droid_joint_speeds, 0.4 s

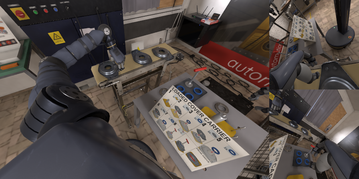R joints 36 52 -11 118 80 -71 -6, 520 -220 1092, 26 27 -93, 66 66 37, 22, tips 15 28 125, 24 65 125, 7 65 125, -10 40 66, -22 39 60. L joints 31 74 -20 93 101 -96 -79, 431 454 967, 3 21 -98, 2 98 21, 24, tips 15 -27 124, 23 -67 125, 6 -67 125, -10 -40 66, -21 -39 59. Torso joints 697. Base. Head 38 54. Camera 108 45 1399, 46 36 -81, 62 -79 0

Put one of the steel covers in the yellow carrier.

[0.00, 0.00, 0.00, 0.00, 0.00, 0.00, 0.00, 0.77, 0.000, 0.000, 0.000, 0.000, 0.000, 0.000, 0.000, 0.000, 0.000, 0.000, 0.000, 0.000, 0.000, 0.000, 0.000, -0.23, 0.24, 0.04, 0.25, 0.12, -0.05, -0.46, 0.75, 0.000, 0.000, 0.000, 0.000, 0.000, 0.000, 0.000, 0.000, 0.000, 0.000, 0.000, 0.000, 0.000, 0.000, 0.000, 0.000, 0.000, 0.000, 0.000, 0.00, 0.00]
